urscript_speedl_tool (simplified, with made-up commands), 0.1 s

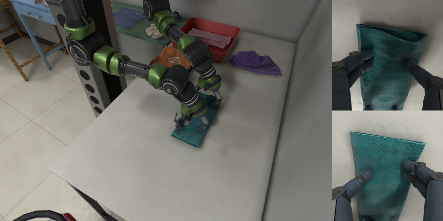R 97 629 457, -1 100 0, -96 -1 27, 54, tips 0 -36 146, 12 35 146, -12 35 147. L 172 629 594, -1 100 0, 88 0 -47, 54, tips 0 36 145, 12 -35 146, -12 -35 146. Base. Camera 659, 0 76 65, 100 0 0

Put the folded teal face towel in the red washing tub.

right: speedl(in_tool([0.000, 0.000, 0.000, 0.00, 0.00, 0.00]), a=5)
right: rq_move(145)
right: set_thumb([0.000, 0.000, 0.000])
right: set_index([0.000, 0.000, 0.000])
right: set_middle([0.000, 0.000, 0.000])
left: speedl(in_tool([0.000, -0.003, 0.005, 0.00, 0.00, 0.00]), a=5)
left: rq_move(145)
left: set_thumb([0.000, 0.000, 0.000])
left: set_index([0.000, 0.000, 0.000])
left: set_middle([0.000, 0.000, 0.000])
set_base([0.000, 0.000, 0.00])
